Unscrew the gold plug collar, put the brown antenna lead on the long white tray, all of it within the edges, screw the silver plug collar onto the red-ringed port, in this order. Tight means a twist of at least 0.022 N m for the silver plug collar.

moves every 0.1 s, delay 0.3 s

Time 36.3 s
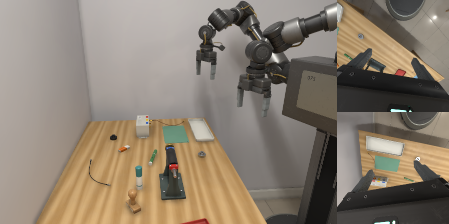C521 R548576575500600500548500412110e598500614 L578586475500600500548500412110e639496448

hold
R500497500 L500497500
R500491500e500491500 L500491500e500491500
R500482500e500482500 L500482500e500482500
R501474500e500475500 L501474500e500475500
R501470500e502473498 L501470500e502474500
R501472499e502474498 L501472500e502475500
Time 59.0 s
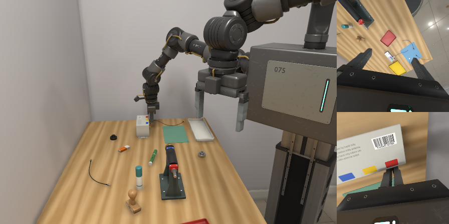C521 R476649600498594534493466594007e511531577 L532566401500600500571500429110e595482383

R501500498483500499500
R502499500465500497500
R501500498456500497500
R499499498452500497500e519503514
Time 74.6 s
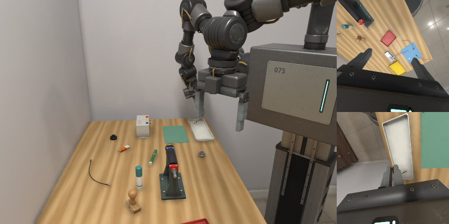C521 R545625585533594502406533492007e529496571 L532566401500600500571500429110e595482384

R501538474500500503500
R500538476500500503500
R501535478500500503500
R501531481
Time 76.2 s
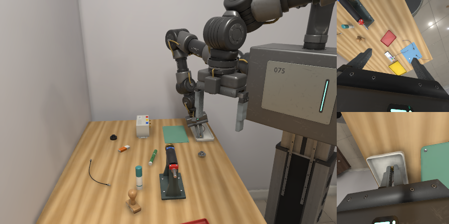C521 R545657564526596502404526492007e513529577 L532566401500600500571500429110e595482384

hold
hold
hold
hold
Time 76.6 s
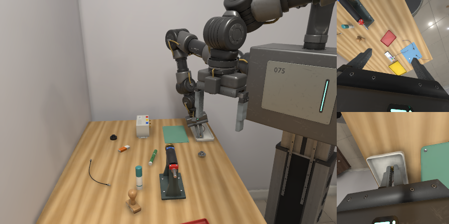C521 R545657564526596502404526492007e513529577 L532566401500600500571500429110e595482384

hold
hold
hold
hold
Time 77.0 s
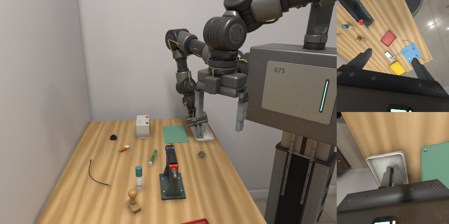C521 R545657564526596502404526492007e513529577 L532566401500600500571500429110e595482384

hold
hold
hold
hold
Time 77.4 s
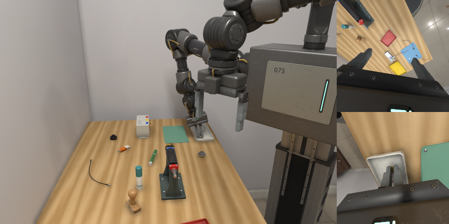C521 R545657564526596502404526492007e513529577 L532566401500600500571500429110e595482384

hold
hold
hold
hold
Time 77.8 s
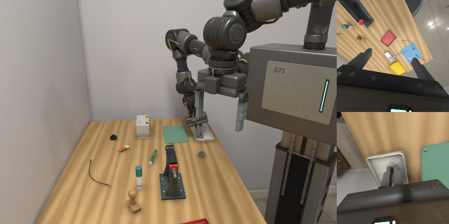C521 R545657564526596502404526492007e513529577 L532566401500600500571500429110e595482384

hold
hold
R501500500500500500509
hold
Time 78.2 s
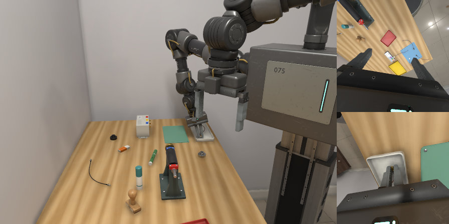C521 R545657564526596502404526492007e513529577 L532566401500600500571500429110e595482384

hold
hold
R499496499
R498488499
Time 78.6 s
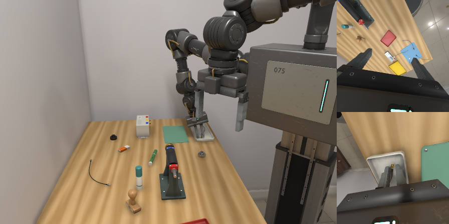C521 R545657564526596502404526492016e513530577 L532566401500600500571500429110e595482384

R498477500
R499466501e521463503
R491459497500501501514
R475456489501504501500
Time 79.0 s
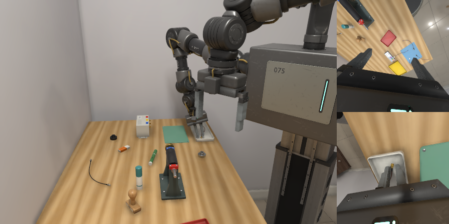C521 R545654564526596502404527492016e513528577 L532566401500600500571500429110e595482384

R459463482503513501500
R447476477506526502500
R441489474508537504500
R439498473509543504500
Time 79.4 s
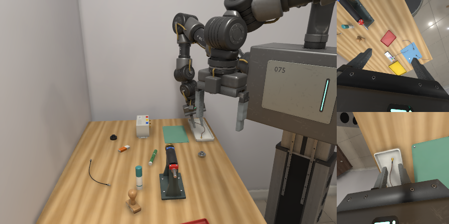C521 R537637561525597502403525499030e521509575 L533566401500600500571500429110e595482383

R439500473509545504500
R439501473509545505500
R440500472509545505500
R440501472508545505500
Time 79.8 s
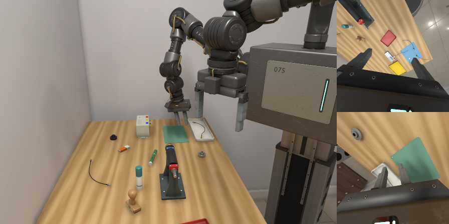C521 R514634551521598501415518550030e515510571 L532566401500600500571500429110e595482383

R439500472507546504500
R440501472507545504500
R440501472506545505500
R440501472506545505500
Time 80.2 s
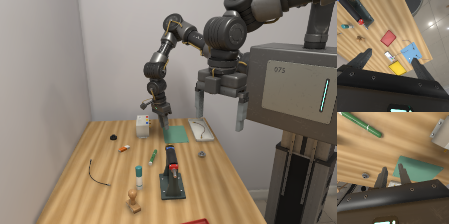C521 R494634542516599501451507587030e509516570 L532566401500600500571500429110e595482383

R448500477504539504500
R461500482503529503500
R473501489502519502500
R478501490502516502500
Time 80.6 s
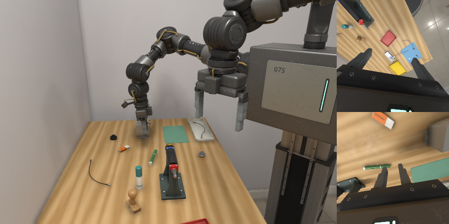C521 R471635531511599500509499600030e501530567 L532566401500600500571500429110e595482383

R479500491502515502500
R480500491502515502500
R484501493501512501500e492521492
R489501494501509501500e493512493
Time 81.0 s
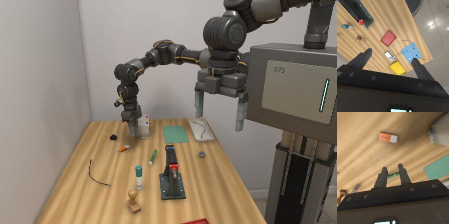C521 R459635526509600500538497592030e495546564 L532566401500600500571500429110e595482383

R491500495501507501500e494504494
R492499496501506501500e494501494
R492499497500506501500e495496494 Le500500500
R492500497500506501500e495496494 Le500501500
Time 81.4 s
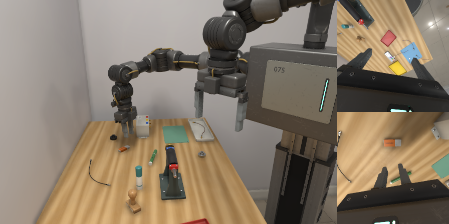C521 R454635524508600500550496587030e493552561 L532566401500600500571500429110e595482383

R491500496500506501500e495499494
R491499496501506500500e494500493
R492500496501506500500
R492499496500506501500
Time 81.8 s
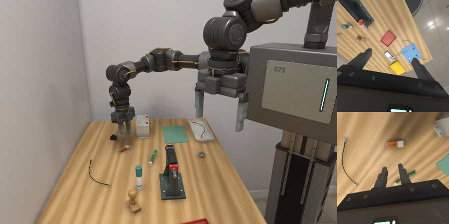C521 R450635522506600500557496582030e491551559 L532566401500600500571500429110e595482383

R492500496500506501500
R492500496500506501500
R492500496501506501500
R492500497501506501500
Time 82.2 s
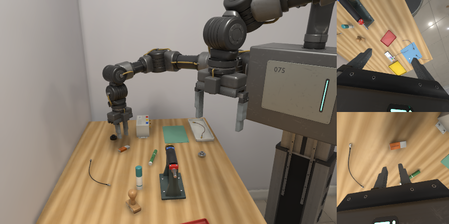C521 R447635521506600500563496577030e489552556 L532566401500600500571500429110e595482383

R485500493501511501500e491500487
R467500485500524502500e481500471
R450502478501535503500e475499453
R442508475501539503500e471500438
